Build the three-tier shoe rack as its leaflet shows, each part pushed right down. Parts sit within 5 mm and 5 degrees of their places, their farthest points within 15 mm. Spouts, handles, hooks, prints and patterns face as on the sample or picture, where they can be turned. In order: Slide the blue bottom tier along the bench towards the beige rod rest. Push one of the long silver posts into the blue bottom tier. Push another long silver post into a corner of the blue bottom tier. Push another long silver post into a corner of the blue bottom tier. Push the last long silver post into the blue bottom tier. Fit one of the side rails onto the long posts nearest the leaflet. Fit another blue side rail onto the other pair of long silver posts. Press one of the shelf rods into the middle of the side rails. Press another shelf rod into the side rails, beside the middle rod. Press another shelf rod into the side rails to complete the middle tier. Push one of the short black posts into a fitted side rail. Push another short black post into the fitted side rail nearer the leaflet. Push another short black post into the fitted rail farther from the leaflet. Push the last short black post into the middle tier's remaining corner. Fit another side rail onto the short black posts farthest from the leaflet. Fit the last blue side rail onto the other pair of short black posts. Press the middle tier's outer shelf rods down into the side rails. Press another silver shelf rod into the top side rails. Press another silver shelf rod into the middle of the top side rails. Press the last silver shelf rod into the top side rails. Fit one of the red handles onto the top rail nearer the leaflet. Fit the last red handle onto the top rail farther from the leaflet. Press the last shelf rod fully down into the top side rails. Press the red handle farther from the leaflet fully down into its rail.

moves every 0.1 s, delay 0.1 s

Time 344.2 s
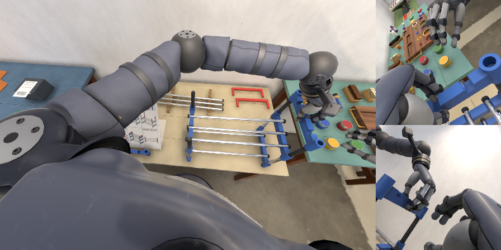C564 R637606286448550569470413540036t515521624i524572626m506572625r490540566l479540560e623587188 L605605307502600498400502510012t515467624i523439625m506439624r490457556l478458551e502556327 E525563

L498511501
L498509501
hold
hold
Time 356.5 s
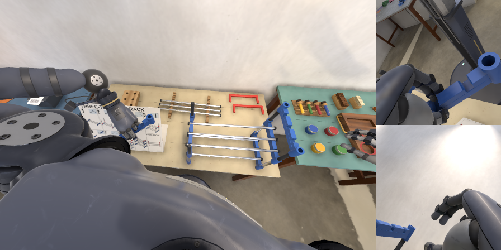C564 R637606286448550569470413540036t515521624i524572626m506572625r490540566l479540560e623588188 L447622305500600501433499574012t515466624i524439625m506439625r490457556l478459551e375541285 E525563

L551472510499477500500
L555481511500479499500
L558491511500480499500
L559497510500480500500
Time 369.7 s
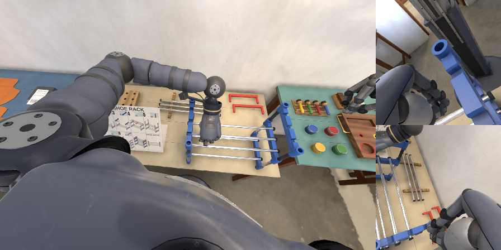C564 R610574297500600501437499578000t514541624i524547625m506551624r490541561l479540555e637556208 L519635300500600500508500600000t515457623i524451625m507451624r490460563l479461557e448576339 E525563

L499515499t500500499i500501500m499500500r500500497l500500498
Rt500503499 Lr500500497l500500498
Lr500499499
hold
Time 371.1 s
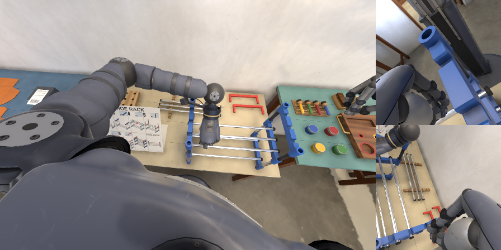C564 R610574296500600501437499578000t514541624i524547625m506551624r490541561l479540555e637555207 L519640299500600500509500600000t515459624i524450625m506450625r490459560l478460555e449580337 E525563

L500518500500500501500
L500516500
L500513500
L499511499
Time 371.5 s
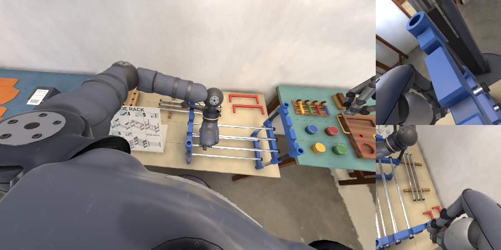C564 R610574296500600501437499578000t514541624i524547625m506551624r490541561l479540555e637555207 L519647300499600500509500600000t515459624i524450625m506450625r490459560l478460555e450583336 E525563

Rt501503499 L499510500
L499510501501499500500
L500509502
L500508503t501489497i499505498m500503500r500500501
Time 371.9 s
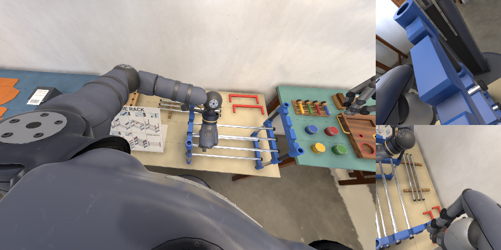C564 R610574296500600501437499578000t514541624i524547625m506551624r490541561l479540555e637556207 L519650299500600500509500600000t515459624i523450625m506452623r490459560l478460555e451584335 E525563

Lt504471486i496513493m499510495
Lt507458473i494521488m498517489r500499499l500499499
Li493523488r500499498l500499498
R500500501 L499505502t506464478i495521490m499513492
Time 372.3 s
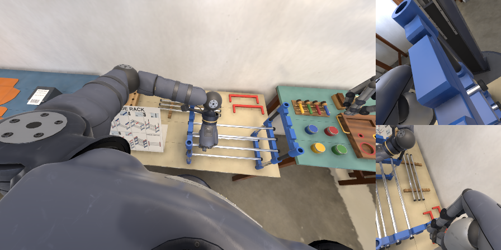C564 R610574296500600501437499578000t514541624i524547625m506551624r490541561l479540555e637556207 L519651300500600501508499600000t515456623i523449625m506454622r490459560l478460555e450584335 E525563

L499501500t502486492i498509496m500497500r500500502l501500501
L499498500t500513502i500492499m501478507r500502504l501502505
L500495500t500522504i500489500r500503504
L500489500i500488500m501479507r500502503l500501504
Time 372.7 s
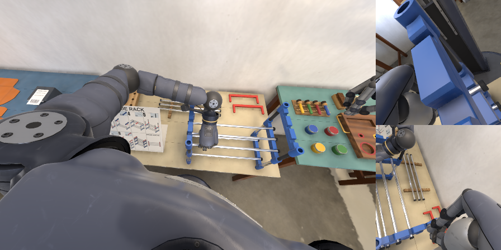C564 R610574296500600501437499578000t514541624i524547625m506551624r490541561l479540555e637555207 L519650300499600501508499600000t516450620i525447626m505458618r490459561l479460555e450584335 E525563

L500478500i500492500m501487503r500500502e499488506
L504468499e502483508
L511462498r500499501e509484507
L519456498r500499501e517482507
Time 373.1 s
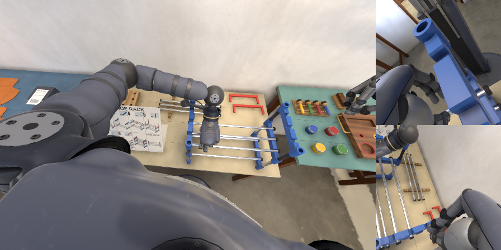C564 R610574296500600501437499578000t514541624i524547625m506551624r490541561l479540555e637555207 L520641300500600501508499600020t515471624i524435625m506436625r490461565l478461559e450580337 E525563

L523449498r500499501e522478508
L522448505499499500500e520477507
L517451517499497500500e513477506
L509462526500491500500e499481505
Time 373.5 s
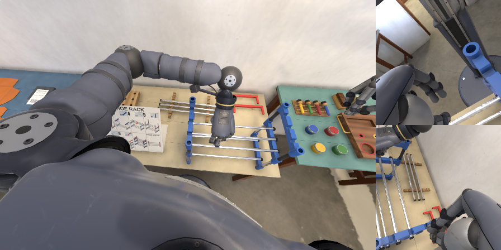C564 R610574296500600501437499578000t514541624i524547625m506551624r490541561l479540555e637555207 L529620300500600500508500600022t515471624i524435625m507435625r490460566l478461559e458571340 E525563

L500479528500481500500e480487504
L493492534500474500500
L488497541500473500500
L486499547500473500500
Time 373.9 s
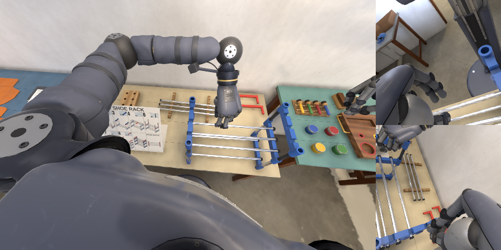C564 R610574296500600501437499578000t514541624i524547625m506551624r490541561l479540555e637555207 L530609312499600500482500598022t515471624i524435625m507435625r490460566l478461559e452564342 E525563

Ri501503501 L485500549500473500500
L485500550501473500500
L485500550501473500500e472494495
Ri500502500 L485500550501473500500e475493495
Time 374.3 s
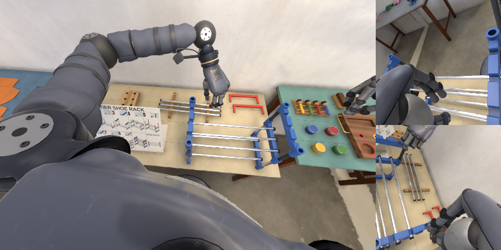C564 R610574296500600501437499578000t514541624i524548625m506551624r490541561l479540555e637555207 L524609333499600500444500583022t515472624i524435625m507435625r490460566l478461559e437564341 E525563

Rt500503499 L485500550501473500500e479495495
Ri500501500 L485500550501473500500e483498495
L485500550500472499500e486496496
L485501550500472500500
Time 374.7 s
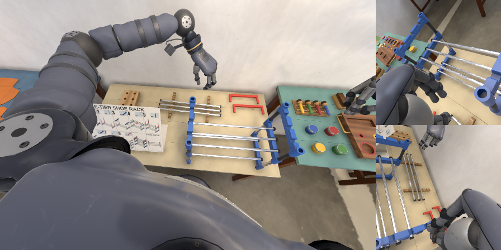C564 R610574296500600501437499578000t514541624i524548625m506551624r490541561l479540555e637555207 L518609355499600500416499554022t515472624i524435625m507435625r490460566l478461559e428561339 E525563

L486500549501473500500
L487503545501473500500
L488509539501473500500
L490518532501473500500
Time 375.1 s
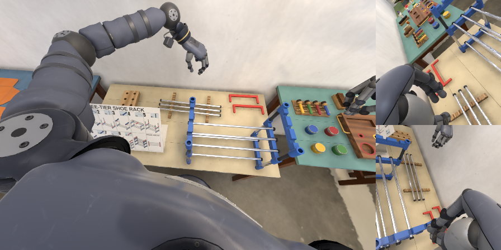C564 R610574296500600501437499578000t514541624i524548625m506551624r490541561l479540555e637556207 L512609377500600500401500514022t515472624i524435625m507435625r490460566l478461559e425560337 E525563

L492527526501473500500
L495536519501473500500e497506498
Ri501502500 L497544512501473500500
L499549507501473500500
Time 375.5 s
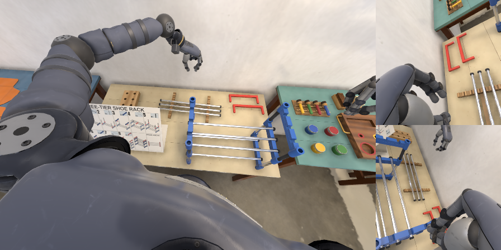C564 R610574296500600501437499578000t514541624i524548625m506551624r490541561l479540555e637555207 L508621389500600500404500473022t515471624i524435625m507435625r490460566l478461559e423563336 E525563

L500552503500473500500
L501553501500473500500
L501553501501473500500
L501553501501473500500
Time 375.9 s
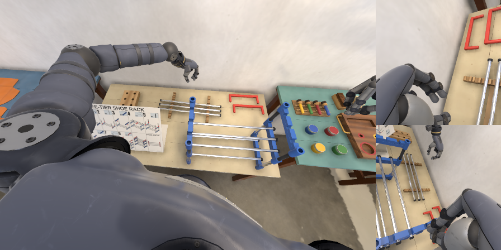C564 R610574296500600501437499578000t514541624i524547625m506551624r490541561l479540555e637555207 L508642392499600499422499437022t515471624i524435625m507435625r490460566l478461559e425570335 E525563

L501554501501473500500
L501554501501472500500
L501554501501472500500e530536490
L501548501501475500500
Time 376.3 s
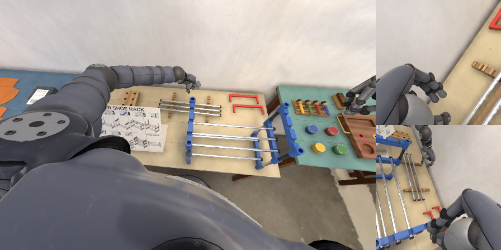C564 R610574296500600501437499578000t514541624i524547625m506551624r490541561l479540555e637555207 L508665393500600500454500411022t515471624i524435625m507435625r490460566l478461559e433584332 E525563

L501539501501479500500
L501532500500485500500
L500529499500493501500
L500521499
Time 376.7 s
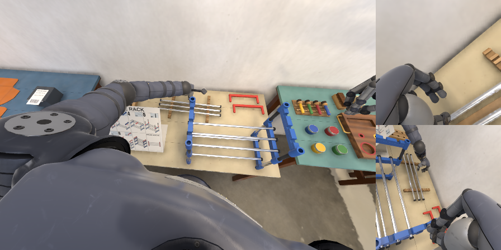C564 R610574296500600501437499578000t514541624i524547625m506551624r490541561l479540555e637555207 L507684394500600500485500401022t515471624i524435625m507435625r490460566l478461559e448597327 E525563

L500510499
hold
hold
hold
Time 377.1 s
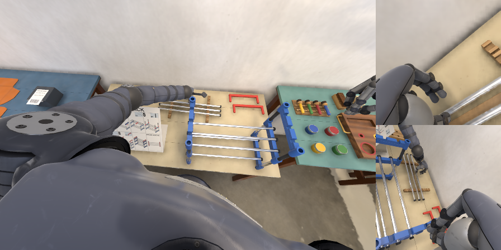C564 R610574296500600501437499578000t514541624i524547625m506551624r490541561l479540555e637555207 L507688393499600500485500401022t515471624i524435625m507435625r490460566l478461559e450598326 E525563

L501507500500500499500
L502515501
L502517500
L501514500
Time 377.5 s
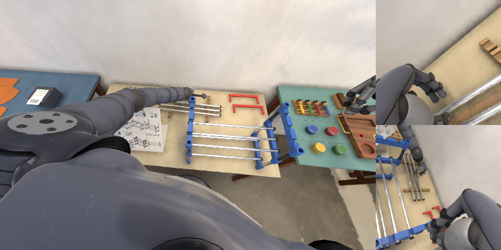C564 R610574296500600501437499578000t514541624i524547625m506551624r490541561l479540555e637555207 L508693394500600500485500401022t515471624i524435625m507435625r490460566l478461559e454600325 E525563

L500512500
L499510500
hold
hold
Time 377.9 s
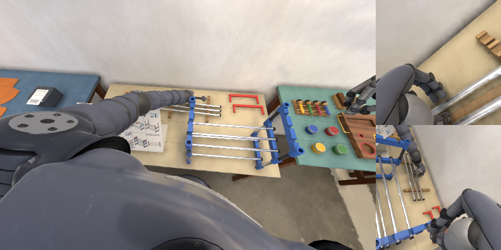C564 R610574296500600501437499578000t514541624i524547625m506551624r490541561l479540555e637555207 L508697394500600500485500401022t515471624i524435625m507435625r490460566l478461559e457602323 E525563

L500500500
hold
Lt500496500i500503500m500503500
Lt500495500i500504500m500504500
Li500504500
Lt500496500i500504500m500504500
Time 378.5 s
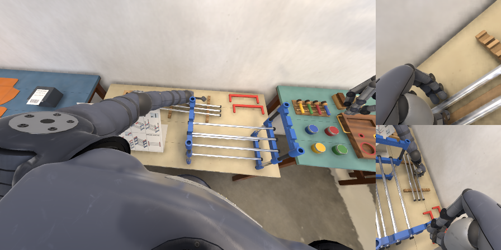C564 R610574296500600501437499578000t514541624i524547625m506551624r490541561l479540555e637555207 L508697394500600500485500401015t515468624i524438625m507438625r490460566l478461559e458602323 E525563

Ri500502500 Lt500496500i500504500m500504500
Lt500496500i500505500m500504500
Lt500501500i499505500m500504500
Lt500496499i499501500m500501500
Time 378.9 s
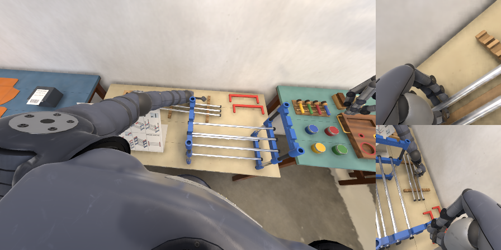C564 R610574296500600501437499578000t513541624i523547625m506551624r490541561l479540555e637555207 L508697394500600500485500401009t515466625i524442626m507442625r490460566l478461559e458602323 E525563

Lt501491497i499502499m499502499r500500499l501500499
Lt501486495i499503498m499502498r500500497l501500497
Lt501487496i499505498m500504498
Li499506498m500505498r500500497l501500497
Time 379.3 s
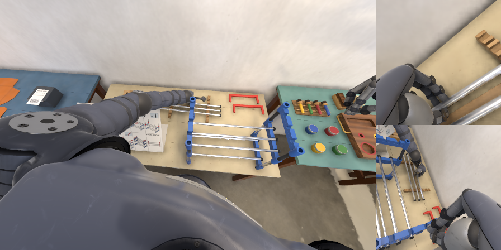C564 R610574296500600501437499578000t513541624i523547625m506551624r490541561l479540555e637555207 L508697393500600500485500401008t515464624i524442626m506441625r490460564l479461557e458602323 E525563

Ri501502500 Lt501489497r500500497l501500498
Ll500500498
Lr500500497l500500498
L500498500
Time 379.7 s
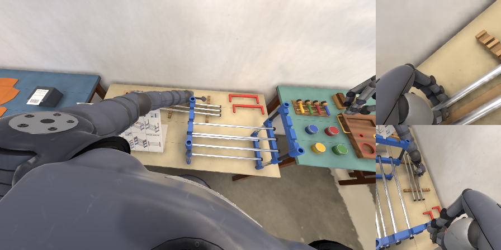C564 R610574296500600501437499578000t513541624i524547625m506551624r490541561l479540555e637555207 L508697394500600500485500401008t515464624i524442625m506442625r490460560l479461554e458602323 E525563

L500487500r500499497l500499498
L501475500e478488510
L502466497e473484512
L504460493r500499499l500499499e472483510
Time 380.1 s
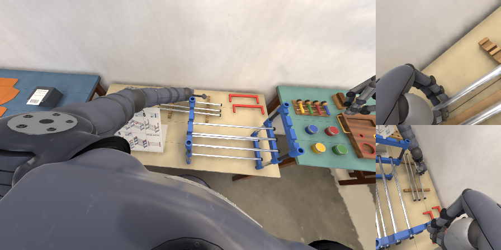C564 R610574296500600501437499578000t513541624i524547625m506551624r490541561l479540555e637555207 L508690393500600501485501401008t515464624i524442626m506442625r490459558l479460552e453600325 E525563

L507453489e473482509
L510446487500499500500e476481509
L511444485r499499499l500499499e480480509
L511443485e485480509
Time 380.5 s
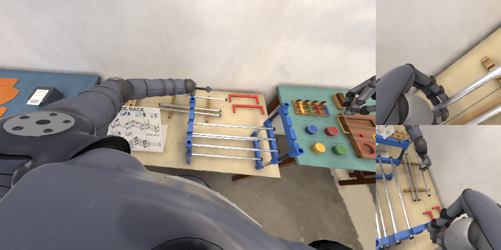C564 R610574296500600501437499578000t513541624i524547625m506551624r490541561l479540555e637555207 L511669388500600501486501401008t515464624i524442626m506442625r490458557l478459552e441592329 E525563

L511443485499499500500e489480509
L511443485e493480509
L511442486e496480509
L511442486e500481509
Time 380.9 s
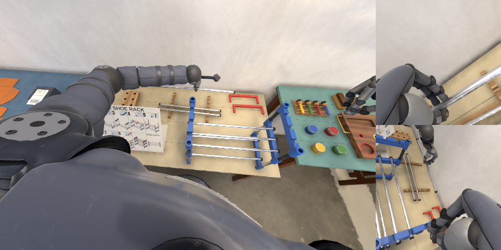C564 R610574296500600501437499578000t513541624i524547625m506551624r490541561l479540555e637556207 L516645382501600501487501401008t515464624i524442626m506442625r490458556l478458551e436584333 E525563

L513444483499499500500e505482509
L516447479e510483509
L521452473500499500500e517486509
L526459466e525490508
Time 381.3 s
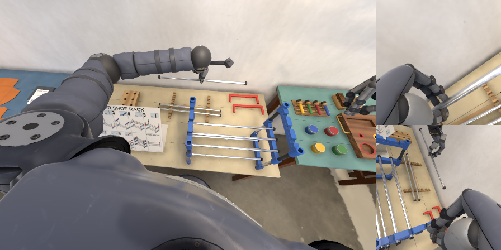C564 R610574296500600501437499578000t513541624i524547625m506551624r490541561l479540555e637555207 L523619372501600501489501401008t515464624i524442625m506442625r490458556l478458551e439574338 E525563

L531470460e533496506
L534481456499499501500e540500504
L535491453e543503501
L535496452500499500500e545506497
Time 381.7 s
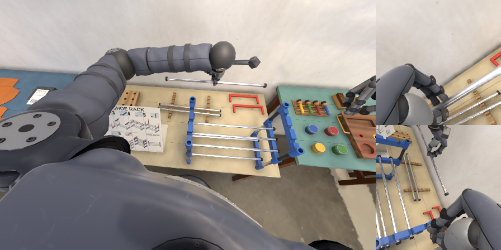C564 R610574296500600501437499578000t513541624i524547625m506551624r490541561l479540555e637555207 L537609353500600500490500401008t515464624i524442626m506442625r490458556l478458551e455574339 E525563

L535499452e546502496
L535501452m500506497r500499500e546487498
L532501456499499500500e545475498
L527502463e539473497
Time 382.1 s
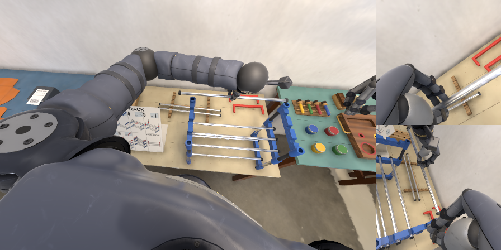C564 R610574296500600501437499578000t513541624i524547625m506551624r490541561l479540555e637556207 L550609335500600501491501400008t515464624i524442625m507442625r490457556l478458551e470572338 E525563

L518510475e526481497
L510516487500500500500e516490497
L503512495e506496499
hold
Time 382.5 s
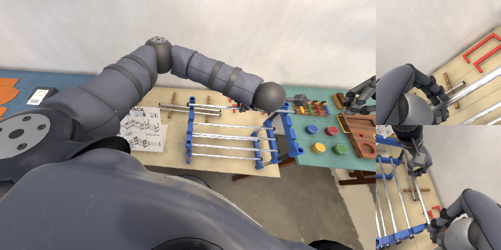C564 R610574296500600501437499578000t513541624i524547625m506551624r490541561l479540555e637555207 L557614325500600501492501400007t515464624i524442625m507442625r490457556l478458551e482564337 E525563

hold
hold
L500505501
L500511502500500499500
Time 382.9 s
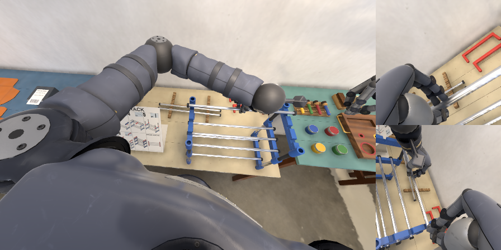C564 R610574296500600501437499578000t513541624i524547625m506551624r490541561l479540555e637555207 L557614325500600500492500400007t515464624i524442625m507442625r490457556l478458551e483564337 E525563

L500512502
L500511501
hold
hold
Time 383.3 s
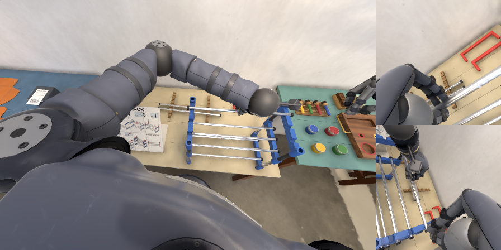C564 R610574296500600501437499578000t513541624i524547625m506551624r490541561l479540555e637555207 L557619326501600500492500400008t515465624i524442625m507442625r490457556l478458551e482566336 E525563

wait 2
L499500500t501494498i499503499m499503499
Lt500499500i500499500m500500501
Lt500501500i500498500m500498500
Lt500503500i500497500m500497500
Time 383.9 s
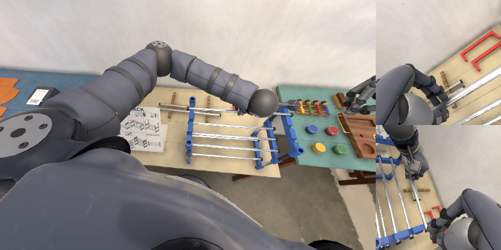C564 R610574296500600501437499578000t513541624i524547625m506551624r490541561l479540555e637555207 L557619326501600500492501400009t515465625i524442626m506442625r490457556l478458551e482567336 E525563

Lt500504500i500496500m500496499
hold
Lr500500503l500501501
L500500500r500502506l501502505
